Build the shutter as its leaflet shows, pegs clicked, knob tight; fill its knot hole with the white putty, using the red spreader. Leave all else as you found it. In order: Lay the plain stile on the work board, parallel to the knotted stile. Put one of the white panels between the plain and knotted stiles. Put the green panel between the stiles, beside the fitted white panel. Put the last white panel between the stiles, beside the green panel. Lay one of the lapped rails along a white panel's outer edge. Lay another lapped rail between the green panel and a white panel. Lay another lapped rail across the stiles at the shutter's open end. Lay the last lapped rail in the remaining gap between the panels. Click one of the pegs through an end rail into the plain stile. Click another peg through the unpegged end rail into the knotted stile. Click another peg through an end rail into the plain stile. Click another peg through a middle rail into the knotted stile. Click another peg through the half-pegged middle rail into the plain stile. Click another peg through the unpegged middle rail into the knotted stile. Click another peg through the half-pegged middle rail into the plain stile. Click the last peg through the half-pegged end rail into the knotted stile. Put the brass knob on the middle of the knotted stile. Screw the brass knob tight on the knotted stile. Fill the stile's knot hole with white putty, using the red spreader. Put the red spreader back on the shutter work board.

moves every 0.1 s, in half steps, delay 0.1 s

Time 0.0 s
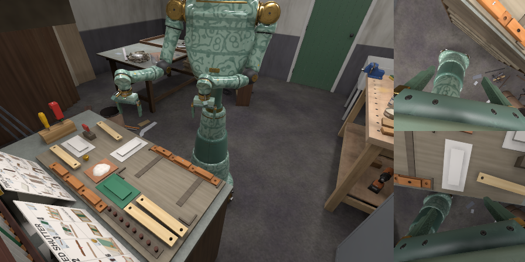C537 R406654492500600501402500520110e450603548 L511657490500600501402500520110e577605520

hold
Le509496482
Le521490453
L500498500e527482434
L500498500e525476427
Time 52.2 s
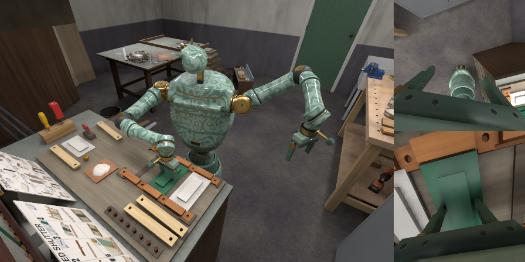C537 R467699416499600499417500556068e408643458 L616655410499600500410499457110e629587481

R500482500
R491468505
R469450514500504500500
R440446523500510500500
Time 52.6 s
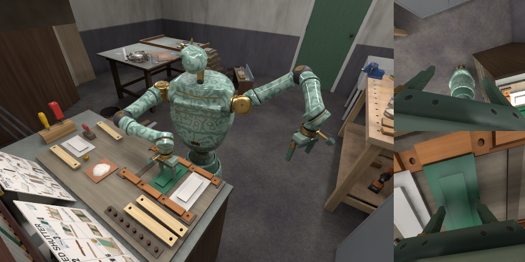C537 R464692417499600498418500557068e405638459 L617655410499600500410499457110e629587481

R410462535500518500500
R390478544500528500500e417486575
R384488546502534499500
R384496546502538499500
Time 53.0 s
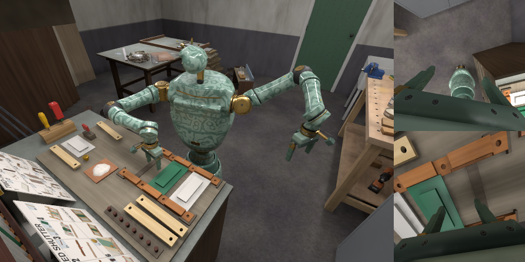C537 R445686424499600498427501569068e392633470 L616655410499600500410499457110e629587481

R383498546502542499500
R383500546502542499500
R383500546503542501500
R383498546501542502500
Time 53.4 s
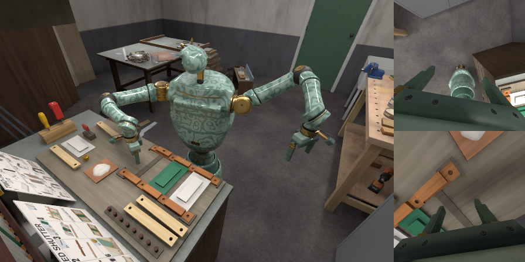C537 R419686435500600499452501588068e378632491 L616655410499600500410499457110e629587481

R383498546500542500500
R383500546502542499500
R383500546502542499500
R384500546501540502500
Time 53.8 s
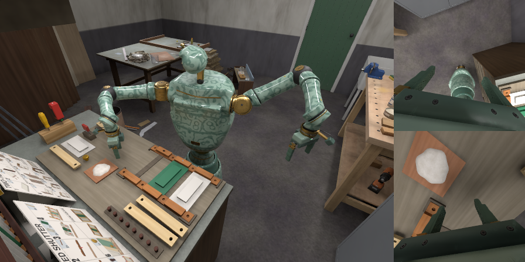C537 R391686446500600500486500599068e372631516 L616655410499600500410499457110e629587481

R384500546501540502500
R382498544500542500500
R384498544500542500500
R386500545501540502500
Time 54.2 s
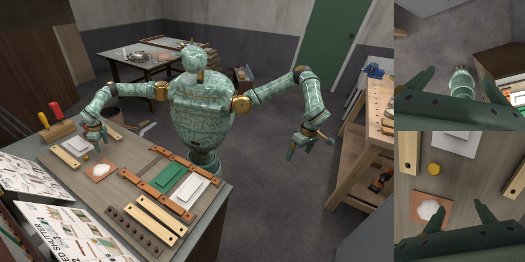C537 R365685456500600500518500598068e372631529 L616655410499600500410499457110e629587481

R384500546501540502500
R386500543500540500500
R384502544500536500500
R390506542501530502500
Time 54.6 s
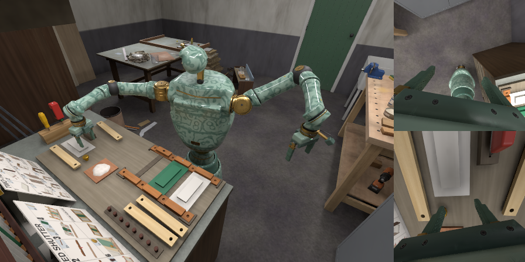C537 R343686466501600500543500590068e372631532 L616655410499600500410499457110e629587481

R399510539501522502500
R417512531501512502500
R449516517
R475516506
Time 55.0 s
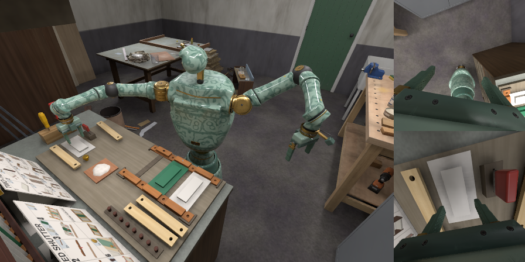C537 R323688474501600500556499583068e372632527 L616655410499600500410499457110e629587481

R490508501
R497500499499500503500
hold
hold
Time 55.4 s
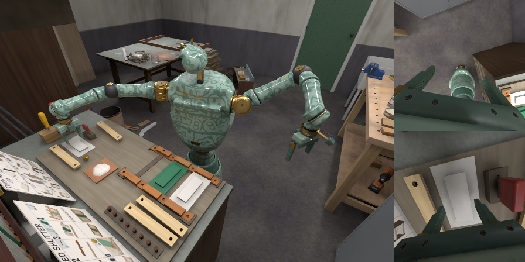C537 R321690474500600500556500583068e372633526 L616655410499600500410499457110e629587481

hold
R503506501
R503512501
R503520501
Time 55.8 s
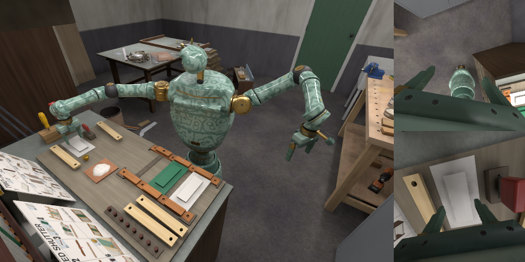C537 R321691474500600500555500583068e372633526 L616655410499600500410499457110e629587481

R503530501
R503534501
R501530502
R501522502
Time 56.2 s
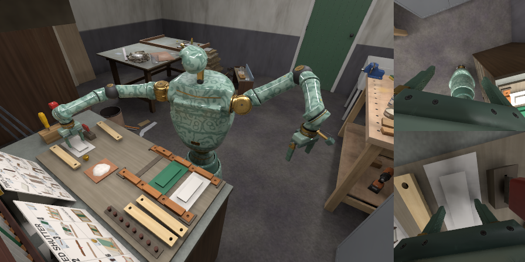C537 R321697475500600500555500583068e372634526 L616655410499600500410499457110e629587481

R500514500
R500506500
hold
hold
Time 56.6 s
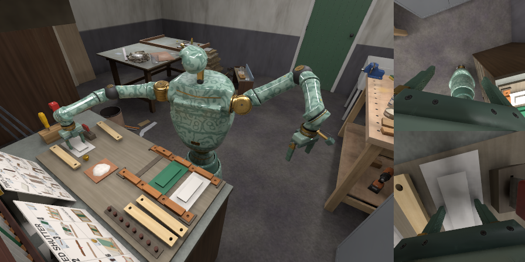C537 R321700475500600500555500583068e372635526 L616655410499600500410499457110e629587481

R500498500502500499475
hold
hold
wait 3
R501486502
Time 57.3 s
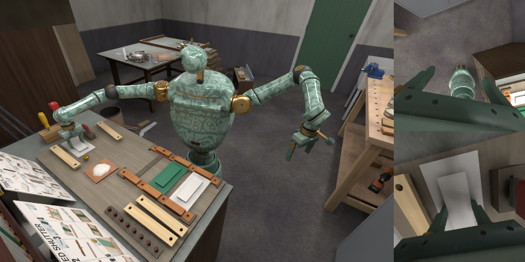C537 R321700475500600501555500583053e372635525 L616655410499600500410499457110e629587481

R504470501
R518454496500498500500
R536446488500494500500
R569454478500482500500
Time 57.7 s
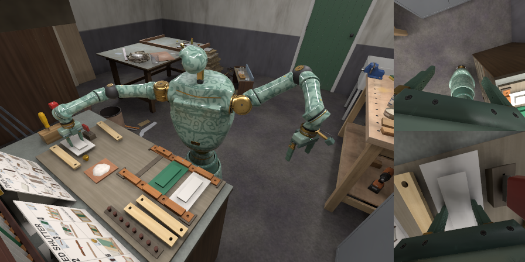C537 R323694474500600501555500584053e372634527 L616655410499600500410499457110e629587481

R600468470500468500500
R613480466500458500500
R617488464500452500500
R617494464502448499500
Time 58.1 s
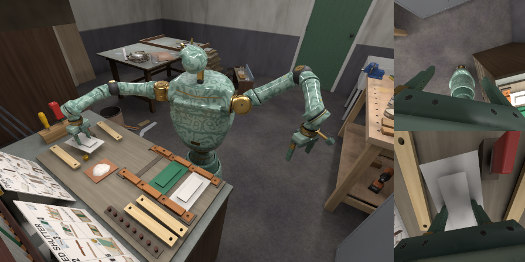C537 R345686467498600500531500595053e372632534 L616655410499600500410499457110e629587481

R619496464502448499500
R618496462500450500500
R618498462500448500500e496496470
R619498464500448500500
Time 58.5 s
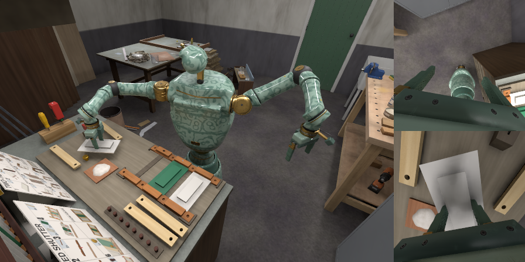C537 R367686459497600500498500600053e372632532 L616655410499600500410499457110e629587481

R618496462500448500500
R618496462500448500500
R618496462500448500500
R616496462500450500500
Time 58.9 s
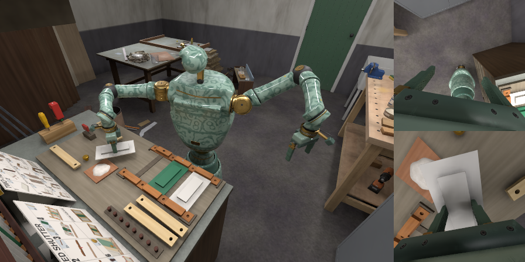C537 R396685450496600499455500589053e372632516 L616655410499600500410499457110e629587481

R617498464497450499500
R617500464497450499500
R615502465500454500500
R607508466500466500500
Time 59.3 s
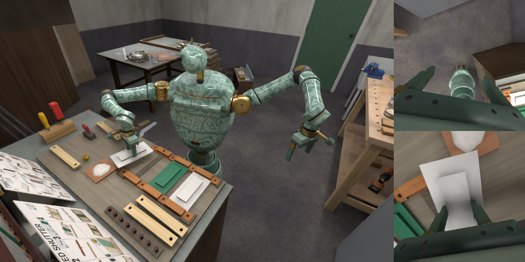C537 R418685442497600496428500569053e375633501 L616655410499600500410499457110e629587481

R588514472498482501500
R556518484497492499500
R525520494499498498500
R508512499
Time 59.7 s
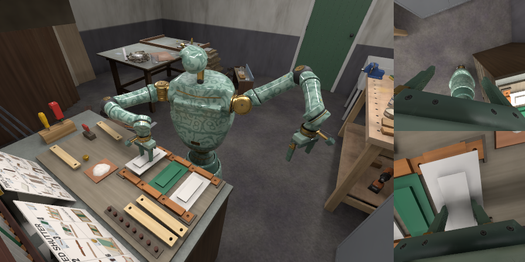C537 R437688436497600495417500556053e382635484 L617655410499600500410499457110e629587481

hold
R500500500
hold
hold
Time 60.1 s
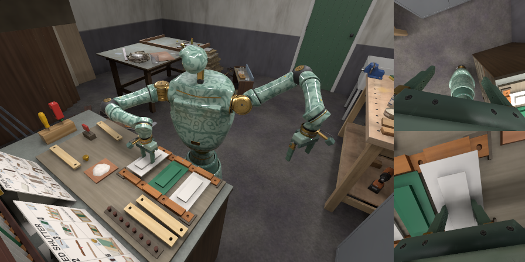C537 R438690435497600496417500556053e383636483 L616655410499600500410499457110e629587481

R498502501
R500506500
R499508498
R499508498
